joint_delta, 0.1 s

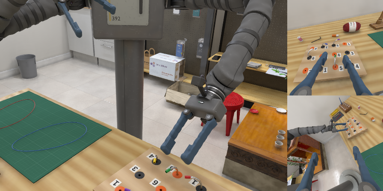R joints 58 49 -28 140 -122 94 21, 417 -84 372, 39 70 -59, 60 -68 -41, 124. L joints 97 37 -130 83 -133 -3 37, 732 148 117, 62 -57 -54, -77 -59 -25, 56. Camera 1211 54 516, -89 2 -45, 1 100 2

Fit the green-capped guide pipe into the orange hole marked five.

R500500500500500500500500 L602540431584517497514503
